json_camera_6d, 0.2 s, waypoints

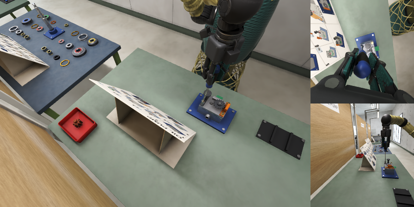R 201 -99 512, 8 53 85, 94 -33 11, 30. Base. Camera 674, -8 -52 -85
{"arm": {"position": [0.201, -0.099, 0.512], "rotation": [-0.335, -0.786, 0.519, 0.939, -0.326, 0.113], "gripper": 0.030}, "base": [0.000, 0.000, 0.000]}

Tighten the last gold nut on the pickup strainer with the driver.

{"arm": {"position": [0.201, -0.098, 0.514], "rotation": [0.476, -0.767, 0.431, 0.876, 0.372, -0.307], "gripper": 0.000}, "base": [0.000, 0.000, -0.001]}
